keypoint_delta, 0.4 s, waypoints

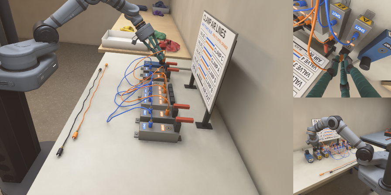R 127 415 1083, 64 73 -24, -67 68 28, 17. Base. Camera 1362, 5 54 84, 100 -10 0

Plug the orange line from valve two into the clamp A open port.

R496530500493508506516485495 B500500500
